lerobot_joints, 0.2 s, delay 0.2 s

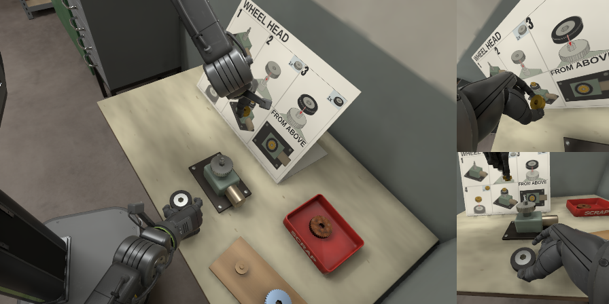R joints 7 54 -47 121 30 -27 71, 394 -94 828, -4 70 -71, 100 6 0, 37, tips 13 5 105, 12 74 106, 5 36 62, -8 34 55, -18 33 50. L joints 108 5 -129 84 81 -77 129, 574 63 954, 0 0 -100, -64 -77 0, 14, tips 13 -20 104, 13 -57 105, 6 -37 53, -8 -36 47, -18 -35 43. Torso joints 741. Base. Camera 374 -377 1458, 21 53 -82, 96 -25 9
{"right_j1.pos": 6.9, "right_j2.pos": 53.9, "right_j3.pos": -46.9, "right_j4.pos": 120.8, "right_j5.pos": 29.8, "right_j6.pos": -27.4, "right_j7.pos": 70.8, "right_grip.pos": 46, "right_thumb_x.pos": 12.6, "right_thumb_y.pos": 4.9, "right_thumb_z.pos": 104.7, "right_index_x.pos": 12.4, "right_index_y.pos": 73.5, "right_index_z.pos": 105.7, "right_middle_x.pos": 5.3, "right_middle_y.pos": 36.4, "right_middle_z.pos": 61.8, "right_ring_x.pos": -8.4, "right_ring_y.pos": 33.6, "right_ring_z.pos": 54.9, "right_little_x.pos": -18.0, "right_little_y.pos": 32.8, "right_little_z.pos": 49.6, "left_j1.pos": 107.8, "left_j2.pos": 5.1, "left_j3.pos": -128.7, "left_j4.pos": 83.9, "left_j5.pos": 81.5, "left_j6.pos": -77.5, "left_j7.pos": 129.1, "left_grip.pos": 18, "left_thumb_x.pos": 13.3, "left_thumb_y.pos": -20.2, "left_thumb_z.pos": 103.7, "left_index_x.pos": 13.2, "left_index_y.pos": -57.1, "left_index_z.pos": 104.8, "left_middle_x.pos": 5.8, "left_middle_y.pos": -37.5, "left_middle_z.pos": 52.8, "left_ring_x.pos": -8.2, "left_ring_y.pos": -35.5, "left_ring_z.pos": 47.1, "left_little_x.pos": -18.1, "left_little_y.pos": -34.9, "left_little_z.pos": 43.1, "t1.pos": 741.0, "forward.pos": 0.0, "left.pos": 0.0, "turn_left.pos": 0.0}

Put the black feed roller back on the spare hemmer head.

{"right_j1.pos": 5.8, "right_j2.pos": 49.7, "right_j3.pos": -47.2, "right_j4.pos": 118.5, "right_j5.pos": 26.5, "right_j6.pos": -28.0, "right_j7.pos": 70.6, "right_grip.pos": 52, "right_thumb_x.pos": 12.6, "right_thumb_y.pos": 1.9, "right_thumb_z.pos": 104.7, "right_index_x.pos": 12.5, "right_index_y.pos": 76.5, "right_index_z.pos": 105.7, "right_middle_x.pos": 5.3, "right_middle_y.pos": 36.4, "right_middle_z.pos": 62.8, "right_ring_x.pos": -8.4, "right_ring_y.pos": 33.6, "right_ring_z.pos": 55.9, "right_little_x.pos": -18.0, "right_little_y.pos": 32.8, "right_little_z.pos": 50.6, "left_j1.pos": 107.8, "left_j2.pos": 5.1, "left_j3.pos": -128.7, "left_j4.pos": 83.9, "left_j5.pos": 81.5, "left_j6.pos": -77.5, "left_j7.pos": 129.1, "left_grip.pos": 1, "left_thumb_x.pos": 14.2, "left_thumb_y.pos": -36.0, "left_thumb_z.pos": 99.1, "left_index_x.pos": 15.3, "left_index_y.pos": -41.1, "left_index_z.pos": 99.8, "left_middle_x.pos": 5.8, "left_middle_y.pos": -37.5, "left_middle_z.pos": 52.7, "left_ring_x.pos": -8.3, "left_ring_y.pos": -34.9, "left_ring_z.pos": 47.4, "left_little_x.pos": -17.9, "left_little_y.pos": -34.9, "left_little_z.pos": 43.1, "t1.pos": 741.1, "forward.pos": 0.0, "left.pos": -0.1, "turn_left.pos": 0.0}
